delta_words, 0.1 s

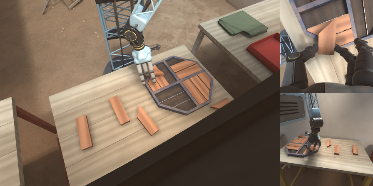R 50 693 550, 27 96 -3, 7 -5 -100, 49, tips 0 -37 175, 30 95 176, 0 35 178, -30 96 176. Base. Camera 1586, 1 88 48, 100 -1 0

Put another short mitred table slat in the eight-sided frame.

R right 48 up 1 away 32 ccw 7 tipleft 1 close 14t500527492i500500500m500461485r500500500 B500500500
